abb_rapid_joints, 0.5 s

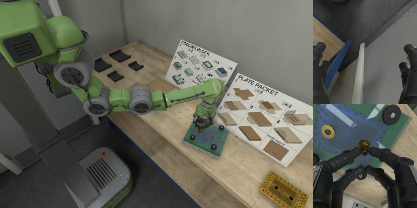R joints 39 13 58 33 134 133 -36, 488 -510 94, 2 3 -100, -63 77 2, 11, tips 19 -13 146, 18 14 146, -18 7 146, -18 -8 145. L joints 80 1 -12 126 65 -154 -60, 134 488 -9, 0 0 -100, -70 71 0, 126, tips 18 74 147, 18 -74 147, -18 -74 147, -18 74 147. Torso joints 750. Base. Camera -91 -759 832, 50 50 -71, 71 -70 0
T_ROB_R: MoveAbsJ [38.5,13.4,58.5,32.6,133.5,132.6,-35.9], vmax, fine, tool0;
T_ROB_R: g_MoveTo 10.9;
T_ROB_R: Set_thumb [18.9,-13.0,146.4];
T_ROB_R: Set_index [18.4,13.9,146.3];
T_ROB_R: Set_middle [-18.4,7.0,145.6];
T_ROB_R: Set_ring [-18.4,-7.9,145.4];
T_ROB_L: MoveAbsJ [79.8,0.7,-11.9,126.2,65.3,-154.1,-59.7], vmax, fine, tool0;
T_ROB_L: g_MoveTo 126.1;
T_ROB_L: Set_thumb [18.4,74.0,146.6];
T_ROB_L: Set_index [18.4,-74.1,146.5];
T_ROB_L: Set_middle [-18.4,-74.1,146.5];
T_ROB_L: Set_ring [-18.4,74.1,146.5];
Set_torso [750.5];
Set_base [0.0,0.0,0.0];

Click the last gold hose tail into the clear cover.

T_ROB_R: MoveAbsJ [31.5,11.3,68.4,30.7,125.6,143.6,-36.6], vmax, fine, tool0;
T_ROB_R: g_MoveTo 23.9;
T_ROB_R: Set_thumb [18.9,-20.3,145.8];
T_ROB_R: Set_index [18.4,19.9,146.3];
T_ROB_R: Set_middle [-18.4,19.0,145.6];
T_ROB_R: Set_ring [-18.4,-19.2,146.0];
T_ROB_L: MoveAbsJ [79.7,0.7,-11.9,126.1,65.2,-154.1,-59.7], vmax, fine, tool0;
